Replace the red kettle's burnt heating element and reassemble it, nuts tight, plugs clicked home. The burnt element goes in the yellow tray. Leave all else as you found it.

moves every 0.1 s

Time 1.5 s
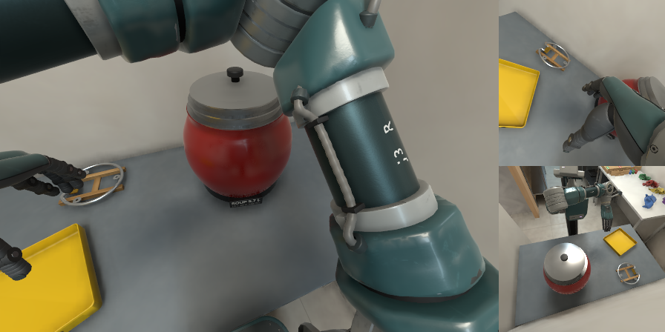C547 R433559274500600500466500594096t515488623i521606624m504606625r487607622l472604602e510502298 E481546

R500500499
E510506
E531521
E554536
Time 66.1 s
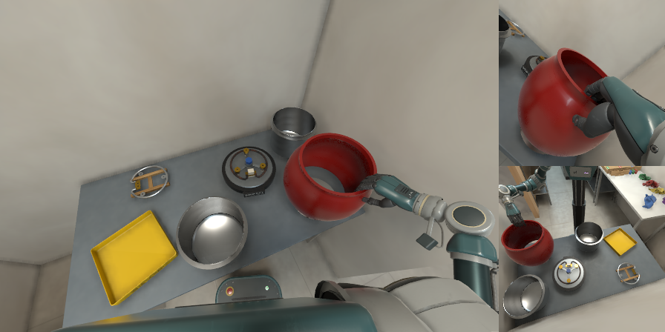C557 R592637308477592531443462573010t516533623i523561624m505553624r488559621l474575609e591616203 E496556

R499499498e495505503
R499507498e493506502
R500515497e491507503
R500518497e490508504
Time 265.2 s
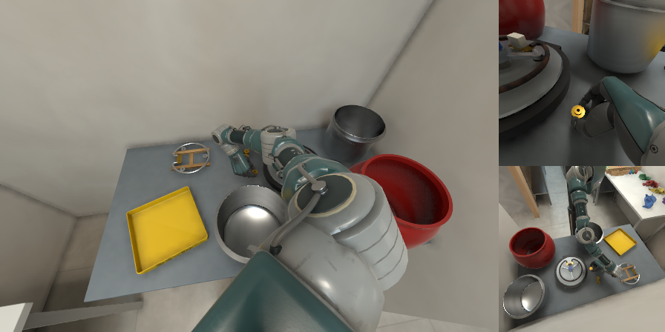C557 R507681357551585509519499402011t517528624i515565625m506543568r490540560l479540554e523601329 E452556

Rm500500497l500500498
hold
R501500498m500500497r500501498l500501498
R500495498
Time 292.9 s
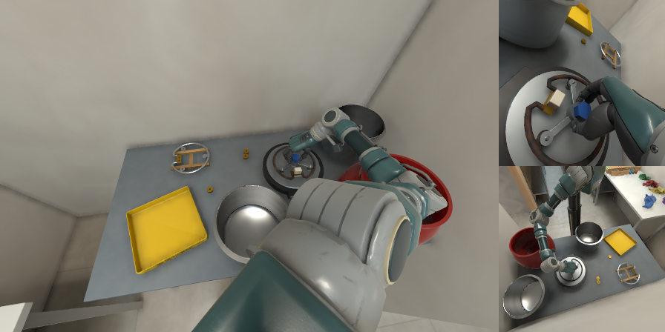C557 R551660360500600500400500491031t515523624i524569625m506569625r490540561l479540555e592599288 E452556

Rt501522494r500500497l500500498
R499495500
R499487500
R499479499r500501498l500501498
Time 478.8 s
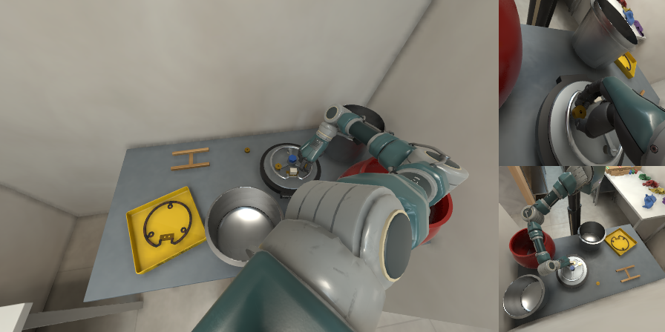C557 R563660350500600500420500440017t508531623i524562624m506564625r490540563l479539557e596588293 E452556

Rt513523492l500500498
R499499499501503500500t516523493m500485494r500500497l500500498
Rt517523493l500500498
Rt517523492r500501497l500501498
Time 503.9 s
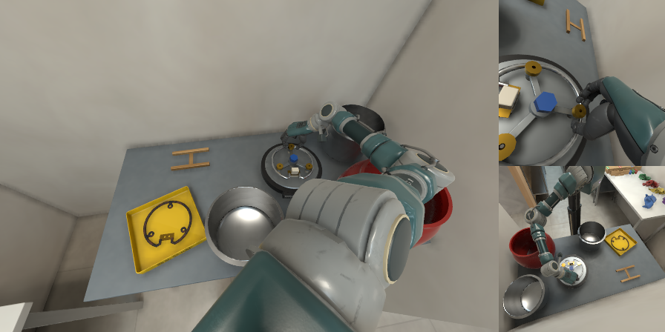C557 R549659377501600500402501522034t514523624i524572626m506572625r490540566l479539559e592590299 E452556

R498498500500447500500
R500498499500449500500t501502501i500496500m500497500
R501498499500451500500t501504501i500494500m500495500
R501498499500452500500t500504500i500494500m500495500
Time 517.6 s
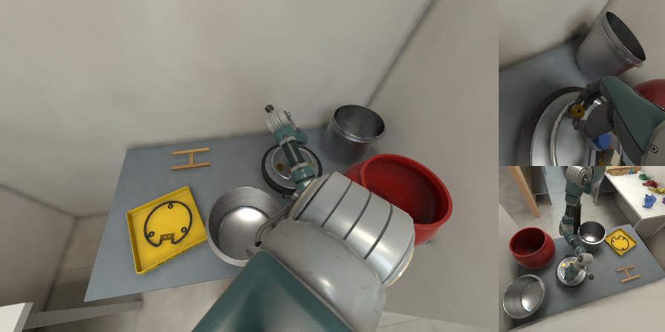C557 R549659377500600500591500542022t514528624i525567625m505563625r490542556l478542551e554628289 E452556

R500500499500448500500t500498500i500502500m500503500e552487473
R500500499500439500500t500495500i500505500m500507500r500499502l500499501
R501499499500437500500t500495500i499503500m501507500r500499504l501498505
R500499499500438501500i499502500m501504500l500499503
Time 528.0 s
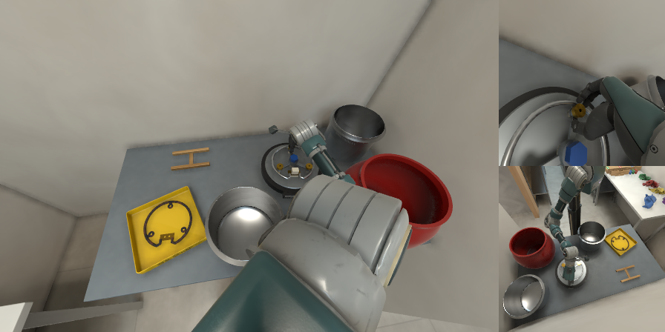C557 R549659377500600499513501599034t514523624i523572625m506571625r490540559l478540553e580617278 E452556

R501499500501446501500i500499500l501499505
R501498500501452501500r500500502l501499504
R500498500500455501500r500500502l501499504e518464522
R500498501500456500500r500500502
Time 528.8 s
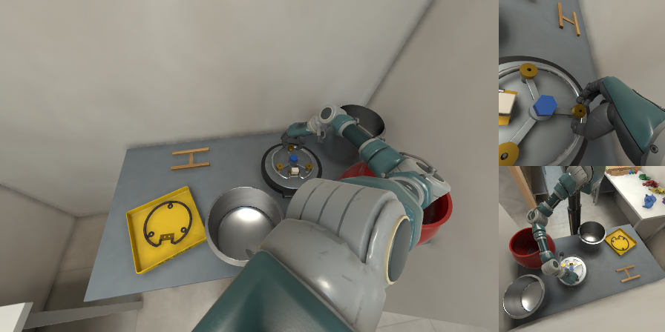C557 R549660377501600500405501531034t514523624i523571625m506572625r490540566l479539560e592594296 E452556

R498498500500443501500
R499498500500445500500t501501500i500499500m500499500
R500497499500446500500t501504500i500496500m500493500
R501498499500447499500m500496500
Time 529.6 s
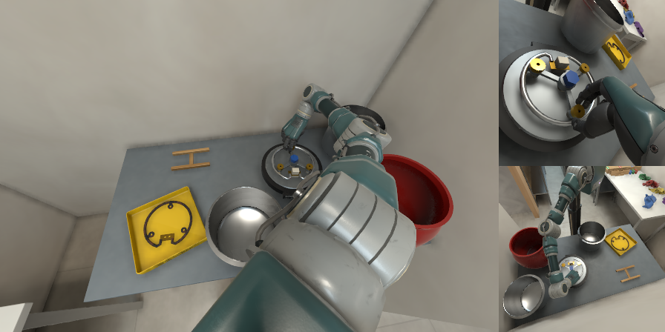C557 R549659377500600500431500427025t515528624i524568625m506568625r490540566l479539560e572589321 E452556

R500500497500526500500t500503500
R499500497500538500500t500501500i500498500m500499500
R499500497501547500500t501509498i499493499m500494499r500501498l500501499
R500500497501554500500t502518494i499489497m500490497r500500497l501500497
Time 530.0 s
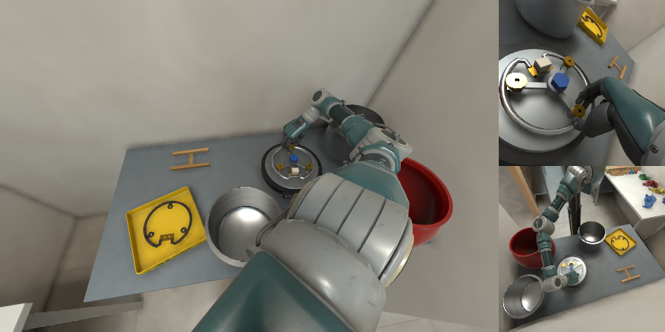C557 R549660377501600500406501467022t514529624i524566625m506566625r490540565l478539559e582590311 E452556

R500499497500559501500t503524492i499488497m500489496r500500497l501500497
R500499497500558501500t504523492r500500497l501501497
R500499497501554500500t505523491i498488496m499490496r500500497l501501497
R499499497501550500500t505523492r500500497
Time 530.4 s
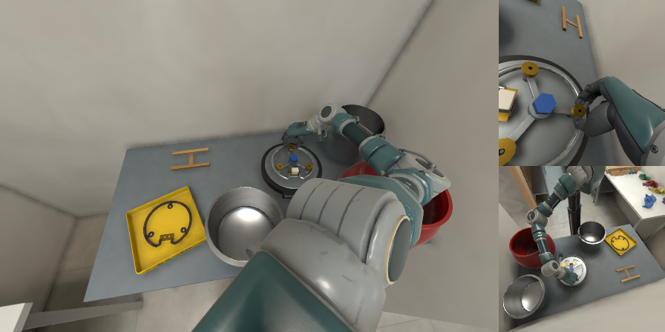C557 R549659377501600499410501544018t513532623i524565625m506565625r490540561l479540555e594593293 E452556

R498499497501547501500r500500497l500500498e504518467
R498499498501546501500t505522492i498487496r500501497l500500498e491534469
R499499498500546500500e482541473
R499499499500547499500r500501498l500501498
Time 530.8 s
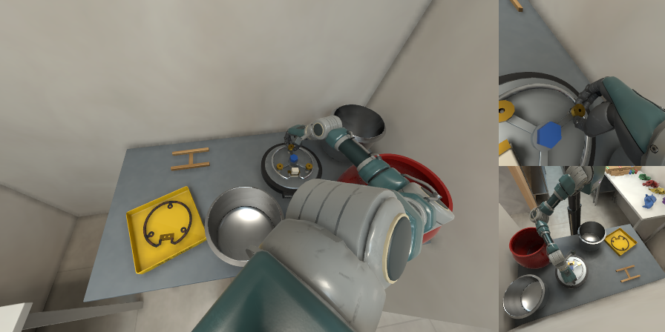C557 R549659377500600500455500590018t513532624i524566625m505565625r490541558l479540553e592603280 E452556

R498500499500550499500
R498500499500555499500
R499499499500560500500m500489496r499501499l500501499
R499499499500563500500
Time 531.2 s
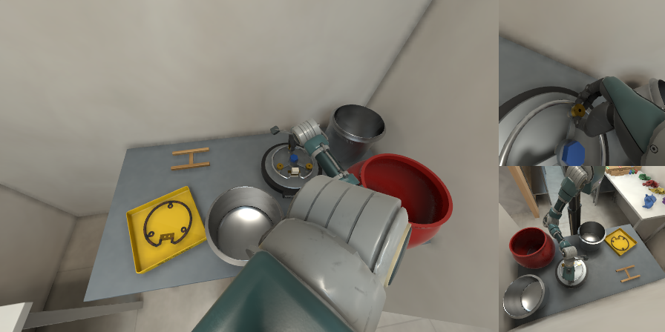C557 R549659377499600499529501596018t512532623i524565625m506565625r490541557l478541551e576620278 E452556

R499499499500564499500
R500498500500563499500t510522492r500501499
R500498499500558499500
R501498498500537499500t514522492m500489495
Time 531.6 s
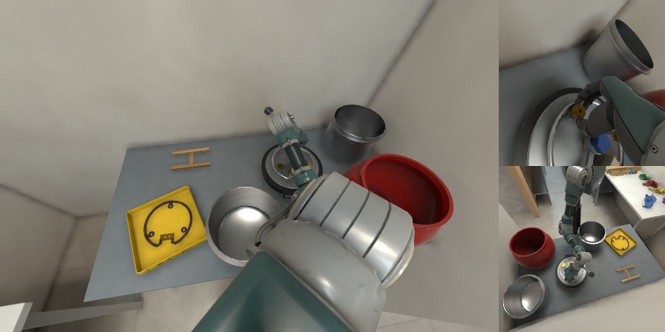C557 R549659377499600500591501541016t508533623i525564625m506564625r490543556l478542551e552629288 E452556

R500498498500514499500
hold
Rt515521492i497487496m500491496
hold
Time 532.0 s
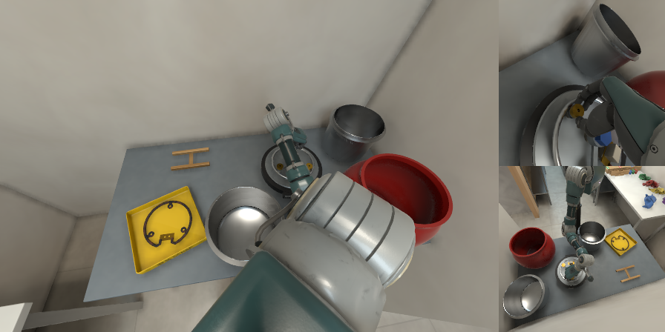C557 R549659377500600500596500529016t510533623i525565625m506563624r490543556l478542551e548629291 E452556

Rm500492497
Rt507510497i498494498m500496498
R500498499500499500500t499500500i500499500m499500500
R500498499500493500500t500499500i500501500m500501500
R500499499500485500500t501498500i500501500m500501500
R501499499500470500500t501498500i500502500m500502500
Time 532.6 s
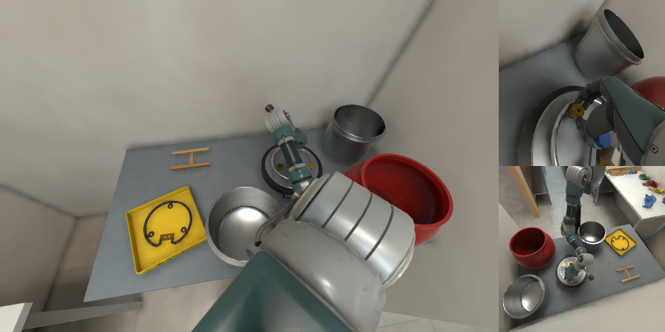C557 R549659377500600500594500535019t508531623i525566626m506564624r490543556l478542551e551629289 E452556

R501500499500453500500t501497500i500503500m500503500e548490474
R501500498500442500500t503492501i499505500m500507500r500498503l500499501
R501500498500438501500t506494501i499501500m500503501r500498506l500498505
R501499498500438501500t505503501i499494500m500497501r500498510l501497509e562463483
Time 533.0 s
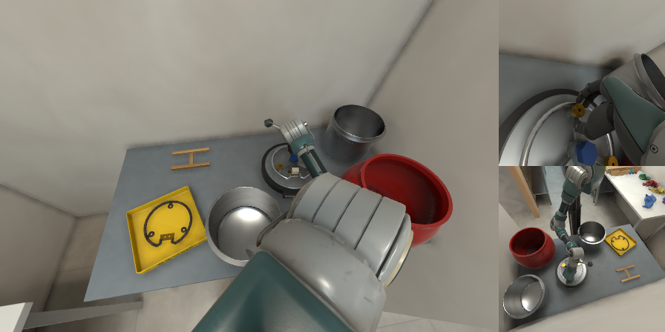C557 R549659377500600499542501591031t512524624i524571625m506570625r490541558l478541552e571623279 E452556

R501499499501438501500t503505501i500494500m500496501
R500499499501454501500t501505500i500497500m500495500
R500499499501478501500t501504499i499495499m500498499
R499499498500501501500t501513496i498490497m500494497r500501498l500501498
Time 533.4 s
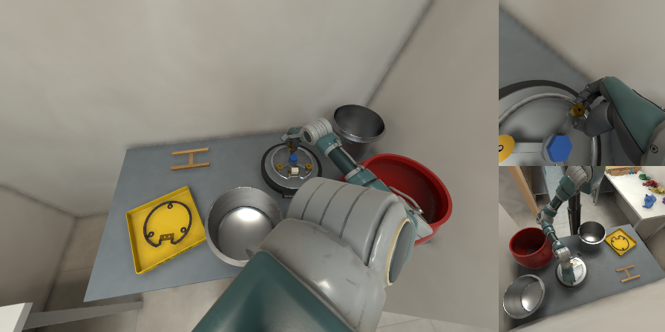C557 R549659377500600500481500598023t515529624i524568626m506566626r490540566l479539560e588609277 E452556

R499499498500514500500t502521493i498486496m500490496r500500497l501500497
R498499498500530500500t502522492i498485496m500489496r500500497l501500497
R499499498500547500500t503522492i498484495m500488495r500500497l501501497
R499499499500559500500t505521492r500500497l501500497
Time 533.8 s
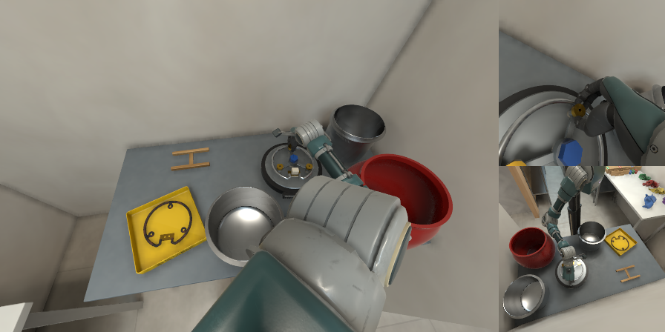C557 R549659376499600500519500598017t511533623i525566626m506565625r490540562l479539556e578619276 E452556

R499498499500563499500t508520492r500500497l500500498
R499498499500563499500t511520493r500500497l500500498e439522532
R499498499500563499500
R499497498500548499500t516519494r500501497l500501498
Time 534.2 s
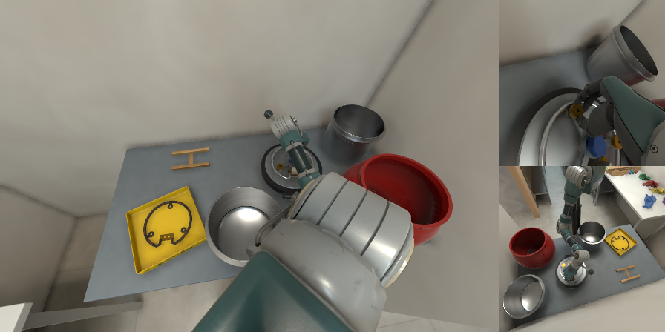C557 R550660376500600500587500548009t507536622i525563625m506558622r490540559l479539553e554629286 E452556

R497497500500524500500t516516494m500498500
R498497501500507500500t510512496i497488497m500499500
Rt509507499i497491498m500501502r500501499l500501499
Rt509503500i497492498m500502501
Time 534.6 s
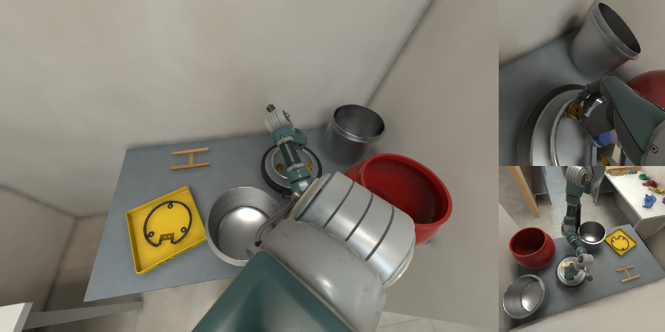C557 R549659376500600500596500529006t506539621i526564626m506556622r490541557l479540552e548629290 E452556

R499497500t510501501i497493499m500503502r500501500
R500498499t510499501i498494499m500503502r500499504l500500503
R500499498t509490502i499501499m500509502l501497505
Rt508484502i499508499m500514501r500499508l500499505
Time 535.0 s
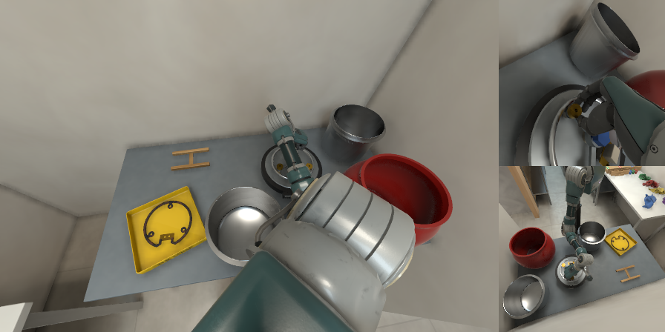C557 R550659375500600500596500529013t508535623i524565626m506561625r490541560l479540554e548630290 E452556

Rt508481502i499511499m500514501
Ri499510500l500500502
Rt501496500i500503500l500500502
hold
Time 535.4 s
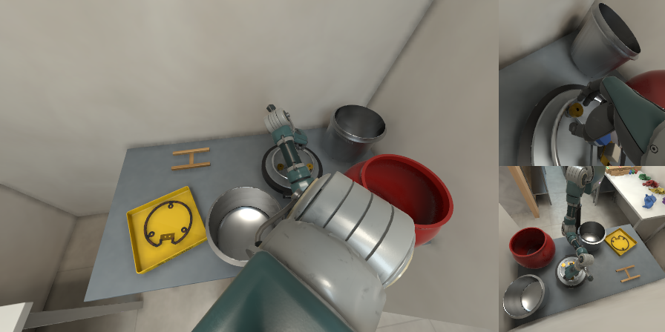C557 R550659376500600500596500529043t516518624i523576625m506574625r490540566l478539558e549629290 E452556

R501495499t499502500l500500502
R500489499t499501500i500499500
R500482499
R500477498l501500500
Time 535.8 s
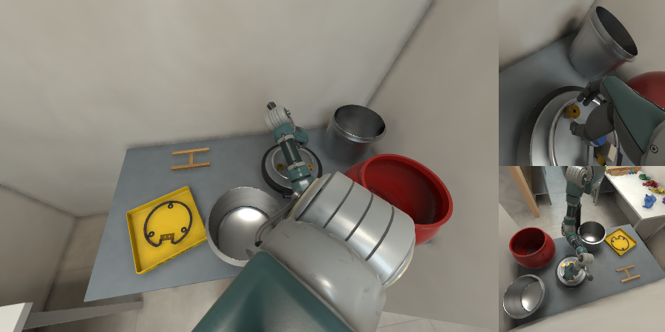C557 R550656376500600500596500529041t515519624i523575625m506575625r490540566l478539560e549629291 E452556

R500477498e505495509
R500481498
R500487499
hold
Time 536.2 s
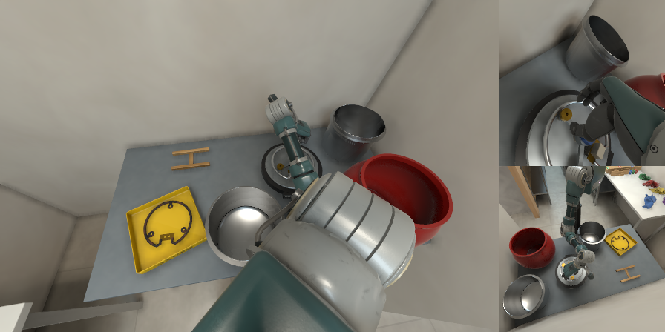C557 R550648376500600500596500529040t515519624i523574625m506575625r490540566l479539559e550627293 E452556

hold
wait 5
R500499499
R500494499e500493502
R500486499e500485502
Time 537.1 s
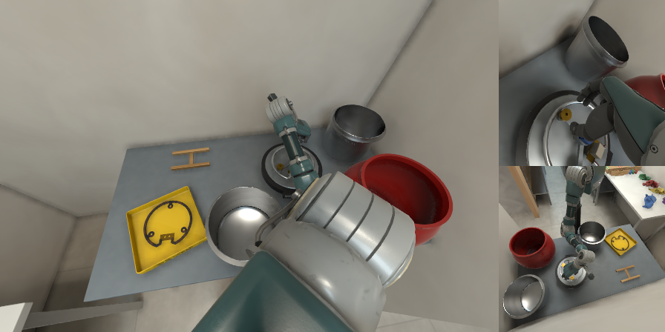C557 R550648376500600500596500529040t515519624i523574625m506575625r490540566l479539559e550627294 E452556

R500478499e500478502
R500473499e500476503
R500471499e500476503
R500474499e500477502
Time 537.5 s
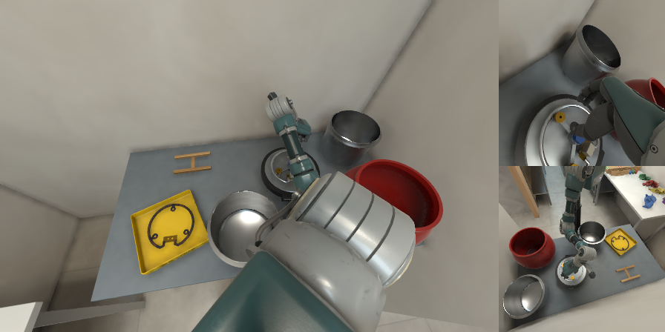C557 R550646376500600500596500529040t515519624i523574625m506575625r490540566l479539559e550627294 E452556

R500477498e500477501
R501477498e501477501
R500480498e500478500
R500487499e500481499
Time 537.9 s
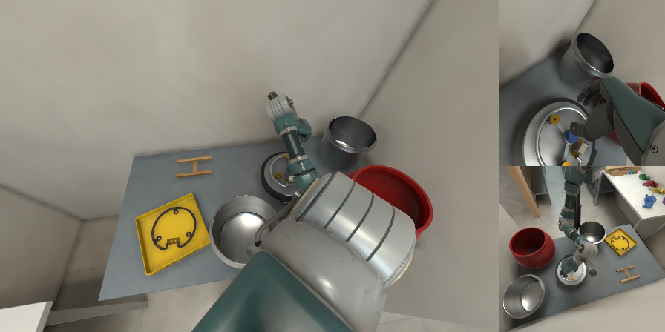C557 R550646376500600500596500529040t515519624i523574625m506575625r490540566l479539559e550626294 E452556

hold
hold
hold
hold
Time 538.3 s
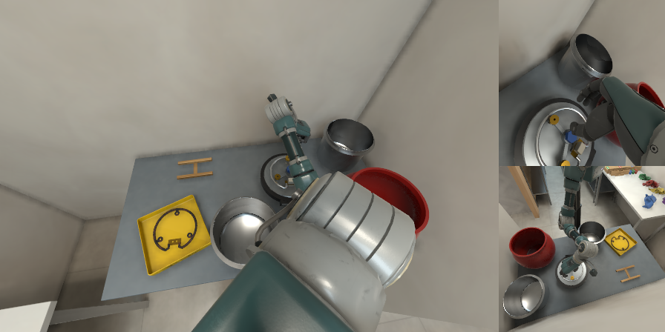C557 R550648376500600500596500529040t515519624i523574625m506575625r490540566l479539559e550627294 E452556

hold
R500498498t500499500i500501501
Rt500494501i500508502m500504501r499499503l500499501
Rt500483501i499519501m500514501r499499521l501496511
Rt500474500i498523500m499524501r497523549l499507535
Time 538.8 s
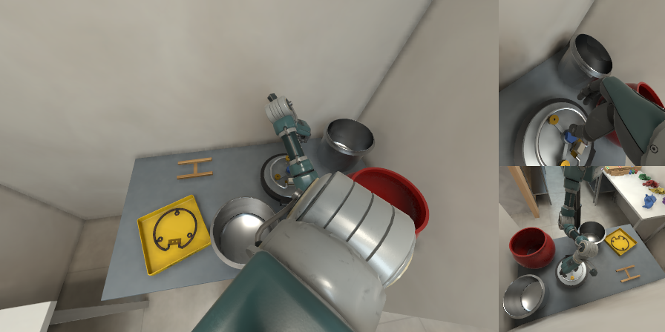C557 R550648376500600500596500529055t515512625i523584627m506580626r490538572l479537563e550627294 E452556

Rt500476498i498519498m498526499r497551551l495538546
Rt500485497i498513497r498563531l491564530
Ri499506498r500538508l494552508
Rr501519498l498529494
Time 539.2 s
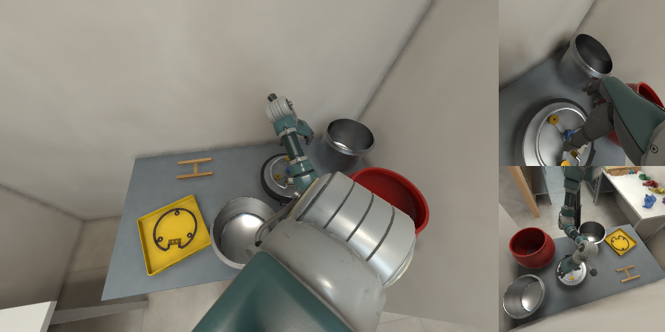C557 R550648376500600500596500529096t515488623i521605624m504605626r487598624l472594607e550627294 E452556

Rr500509498l500511495
hold
hold
hold
hold
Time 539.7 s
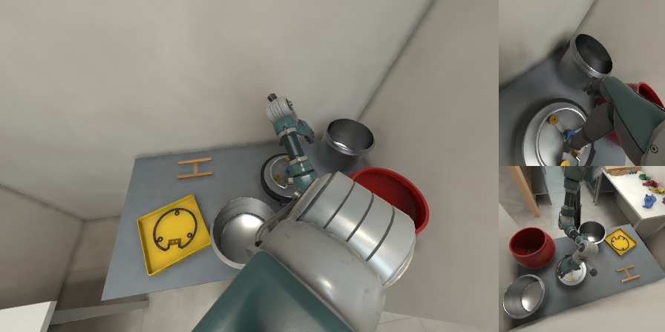C557 R550648376500600500596500529096t515488623i521606624m504606625r487607622l472604602e550627294 E452556

R500500498499499500500
R499501498498497501500
R496503497496493503500
R494506496494488504500
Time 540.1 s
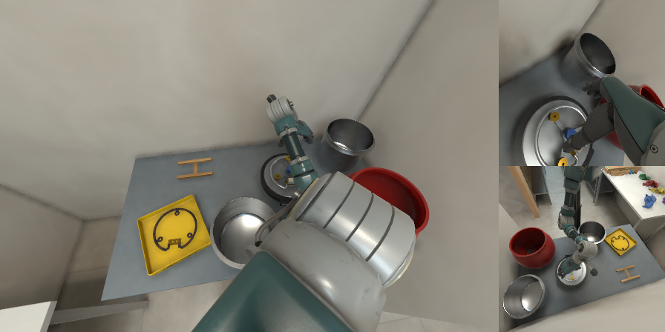C557 R549649376498600497594503533096t515488623i521606624m504606625r487607622l472604602e551627293 E452556

R491508494492483506500
R489509492491478507500
R487509491490473509500
R485509489489469510500
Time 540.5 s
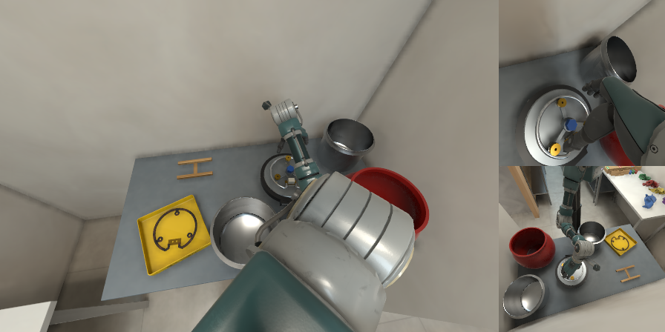C557 R543653372491598480576519562096t515488623i521606624m504606625r487607622l472604602e554627291 E452556

R483508487490465511500
R481507485492462511500e510500490
R480504483494460512500
R479501482495458514500
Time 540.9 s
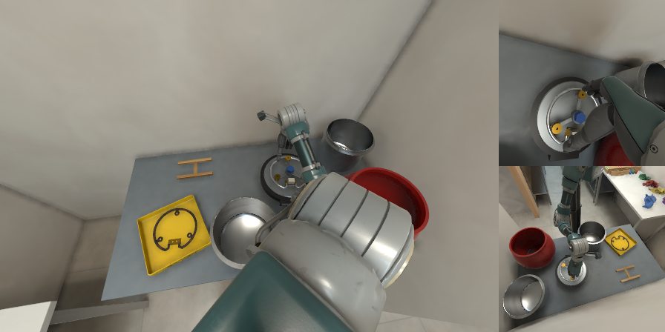C557 R535656366491593464529537588096t515488623i521606624m504606625r487607622l472604602e558627287 E452556

R480498482498456514500
R481495482502455515500
R481492482506456515500
R481488482509457516500
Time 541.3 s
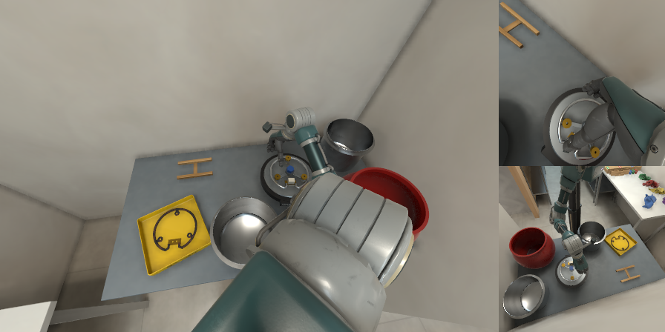C557 R527653359496593464464533588096t515488623i521606624m504606625r487607622l472604602e564626283 E452556

R482486483511459516500
R483484484513462516500
R484482485515466516500e511496490
R486480487516470516500e512496491
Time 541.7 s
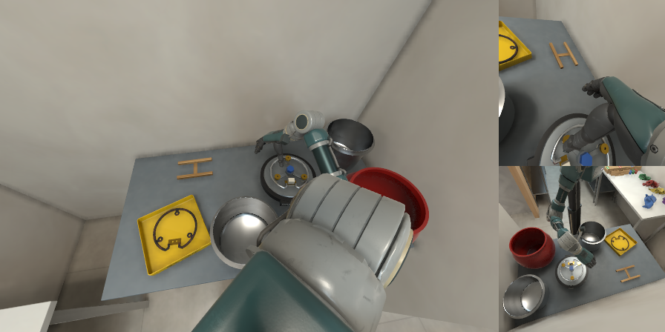C557 R520647353490597479420505560096t515488623i521606624m504606625r487607622l472604602e569624278 E452556

R488480489517473515500e512495492
R489480490517477514500e511495493
R490481491516481512500e509495494
R492483492514484511500e507496495
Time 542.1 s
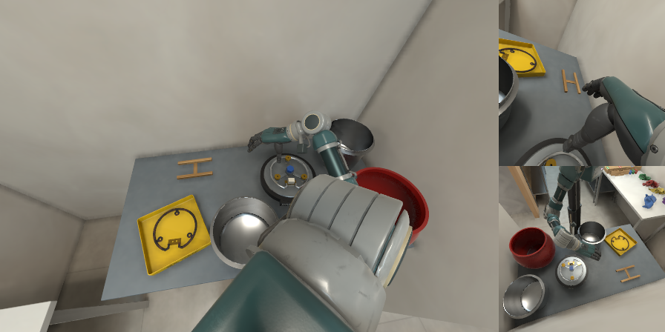C557 R516639351476597497407478531096t515488623i521606624m504606625r487607622l472604602e574622275 E452556

R493485494512487509500e506497497
R495488495509491507500e505498498
R496491497507494505500e503498499
R498495497504497503500e502499499
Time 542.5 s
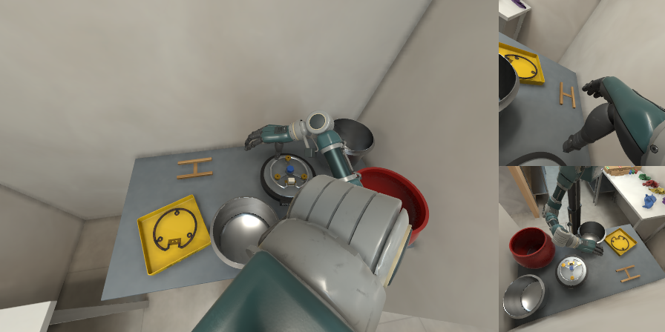C557 R514634350467594505407467515096t515488623i521606624m504606625r487607622l472604602e576621274 E452556

Re501499500
R499499499
hold
hold
hold
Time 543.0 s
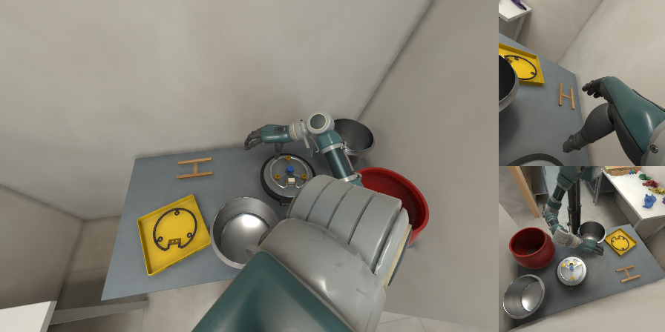C557 R513634350467594506407466515096t515488623i521606624m504606625r487607622l472604602e576621273 E452556

hold
hold
R499500499
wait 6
B500500498
B499500492
B499499482
B498499472
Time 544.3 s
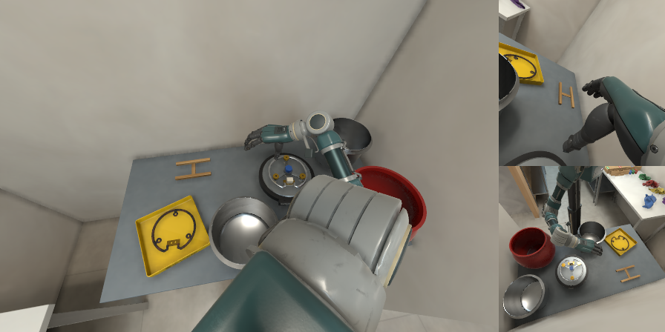C557 R513634350467594506407466515096t515488623i521606624m504606625r487607622l472604602e576621273 E452556

B497499462
B496499453
B496498444
B496497436
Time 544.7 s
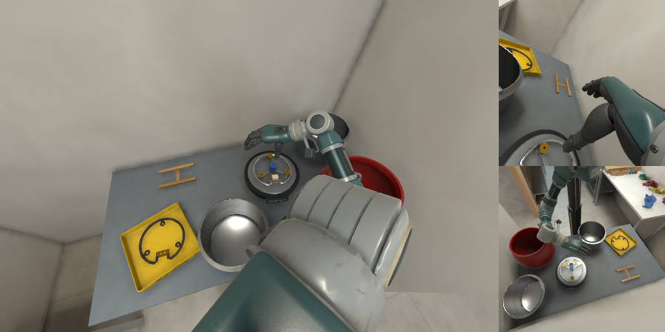C557 R513634350467594506407466515096t515488623i521606624m504606625r487607622l472604602e578621272 E452556

B495497430
B494498425
B494498420
B494498417
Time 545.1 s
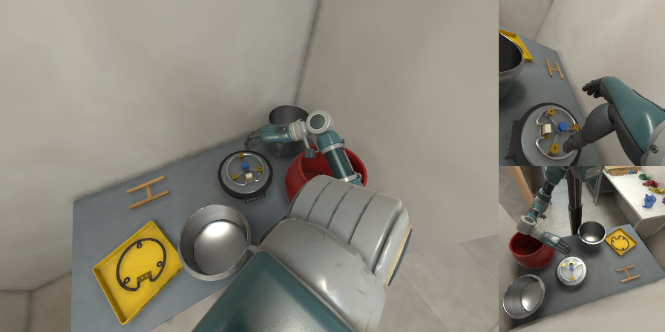C557 R513634349467594506407466515096t515488623i521606624m504606625r487607622l472604602e576621273 E452556

B494497414
B494497414
B494497414
B494497416
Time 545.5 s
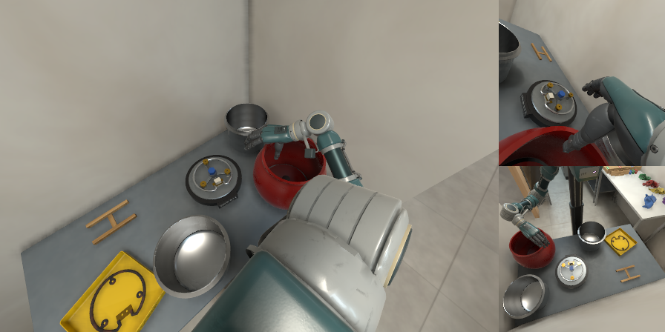C557 R513634349466594506407466515096t515488623i521606624m504606625r487607622l472604602e576621273 E452556

B494497419
B494498423
B495498429
B495498435
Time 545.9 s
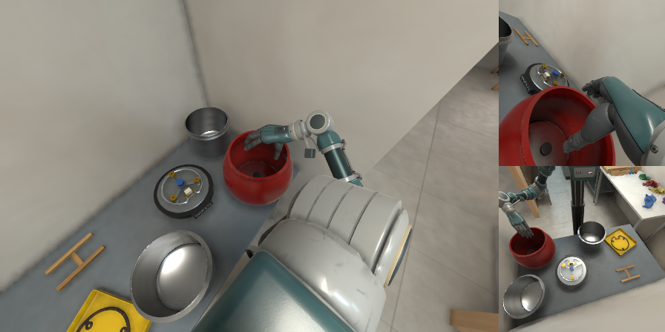C557 R513634349466594506407466515096t515488623i521606624m504606625r487607622l472604602e576621273 E452556

B496498442
R499500500 B496498450
B497498459
B498499469
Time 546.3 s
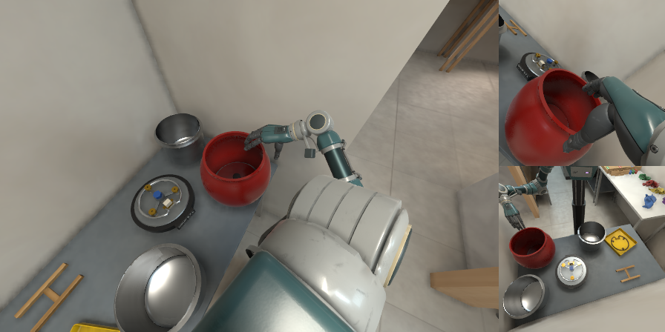C557 R513634350466594506407466515096t515488623i521606624m504606625r487607622l472604602e576621273 E452556

B499499479
B499500489
hold
hold
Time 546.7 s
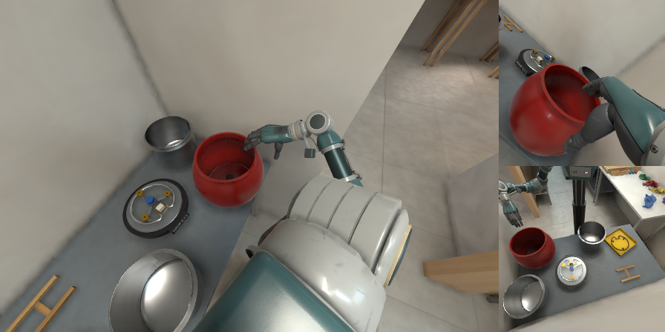C557 R513634350466594506407466515096t515488623i521606624m504606625r487607622l472604602e576621273 E452556

hold
hold
hold
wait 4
E510500
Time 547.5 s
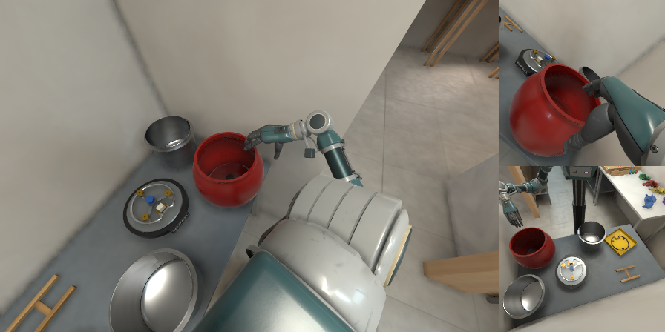C557 R513634350467594506407466515096t515488623i521606624m504606625r487607622l472604602e576621273 E452556

E535500
E569500
E599500
E614500
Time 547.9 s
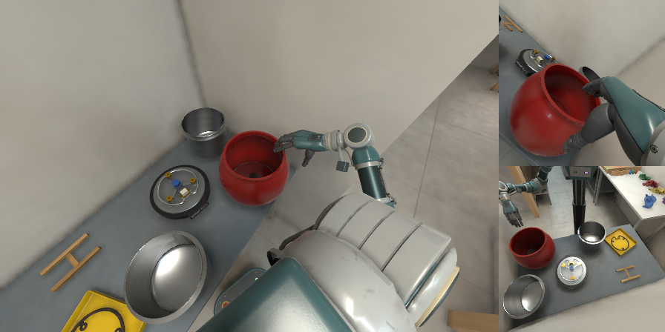C557 R546634342469594515415466540096t515488623i521606624m504606625r487607622l472604602e586621252 E468556

E609500
E584500
hold
hold
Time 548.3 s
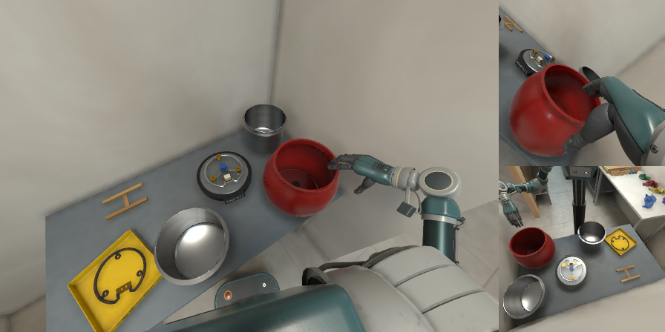C557 R582634321476594524433466566096t515488623i521606624m504606625r487607622l472604602e589621222 E487556

hold
hold
hold
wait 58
R498506501500499500500t500509502i500492502m500497500r500496500l500497501
